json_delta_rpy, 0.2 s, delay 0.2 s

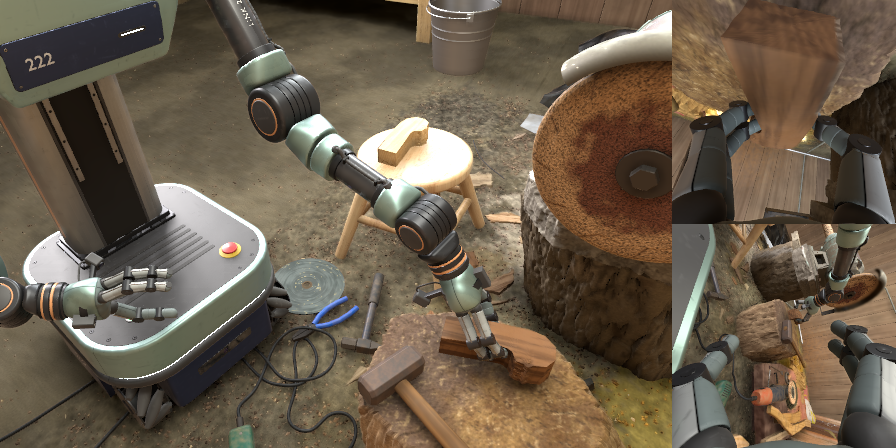R 258 -84 357, 61 77 -19, 33 -2 94, 102, tips 0 -60 145, 12 59 147, -12 59 147. L 693 237 285, 56 10 -82, -41 90 -18, 43, tips 0 32 145, 12 -28 146, -12 -29 147. Camera 850 -280 950, -53 55 -64, 75 66 -5

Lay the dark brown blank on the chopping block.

{"left": {"position": {"x": 0.3, "y": 0.1, "z": -9.6}, "rotation": {"roll": 0.2, "pitch": 0.0, "yaw": -0.3}, "grip": 0.23}}
